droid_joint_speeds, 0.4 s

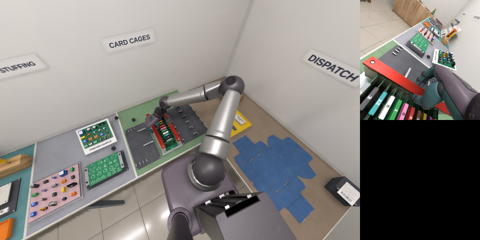R joints 42 74 67 108 -45 37 -61, 442 160 100, 2 1 -100, -13 99 0, 20, tips 15 23 124, 24 57 126, 7 58 126, -10 42 56, -22 42 51. Torso joints 806. Base. Camera 9 129 823, 52 -19 -84, -34 -94 0

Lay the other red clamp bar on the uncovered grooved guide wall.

[-0.02, 0.01, -0.03, -0.01, -0.01, -0.04, 0.02, 0.95, 0.000, 0.000, 0.000, 0.000, 0.000, 0.000, 0.000, 0.000, 0.000, 0.000, 0.000, 0.000, 0.000, 0.000, 0.000, 0.000, 0.000, 0.000, 0.000]
